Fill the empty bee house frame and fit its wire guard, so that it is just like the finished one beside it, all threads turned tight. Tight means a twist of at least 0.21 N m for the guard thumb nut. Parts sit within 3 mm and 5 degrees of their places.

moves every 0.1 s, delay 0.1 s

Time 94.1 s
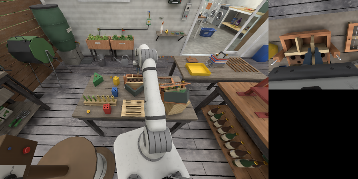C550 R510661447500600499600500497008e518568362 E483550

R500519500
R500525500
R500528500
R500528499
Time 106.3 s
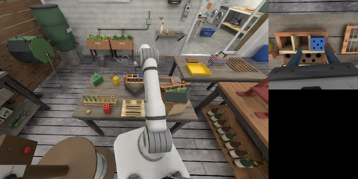C550 R512661446501600500600499508069e518566361 E483550

R458492495500480500500
R458492495500481500500
R460492495500482501500
R466495496500484501500
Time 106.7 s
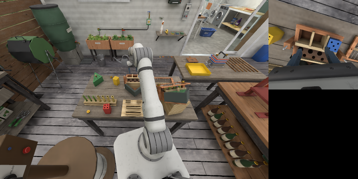C550 R494657444502600500594498535069e509565359 E483550

R472497497500487500500
R472499497500487500500
R467501496500485500500
R464507495500483501500
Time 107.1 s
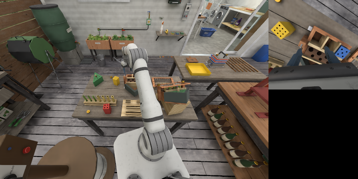C550 R481655443501600500584499554069e503566358 E483550

R462513495499482501500
R460518496500482500500
R458522495500481500500
R459522495500481500500
